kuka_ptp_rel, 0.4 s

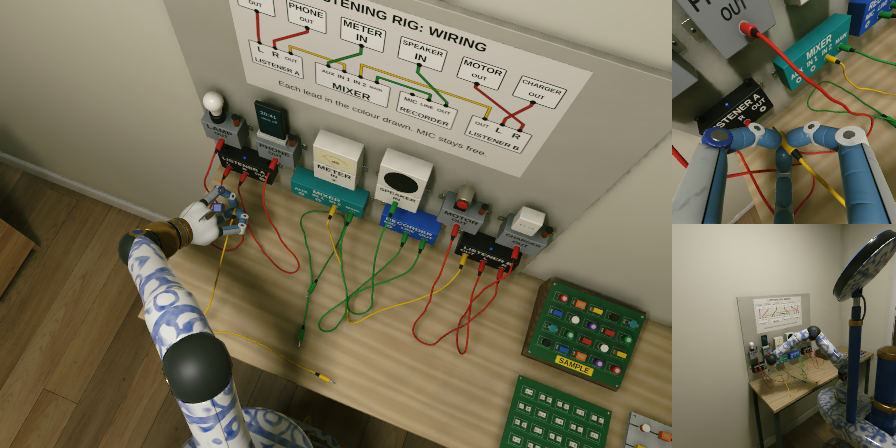R joints -32 32 22 96 102 -66 79, 575 277 169, 76 -33 -56, -65 -40 -65, 9, tips 0 -12 132, 12 5 132, -11 6 132. Torso joints 461. Base. Camera 199 -93 1282, 35 13 -93, 38 -92 1

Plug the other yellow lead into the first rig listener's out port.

PTP_REL {A1 1.66, A2 9.75, A3 -1.64, A4 -10.43, A5 -0.28, A6 2.41, A7 -2.99}
GRIP(0.0)
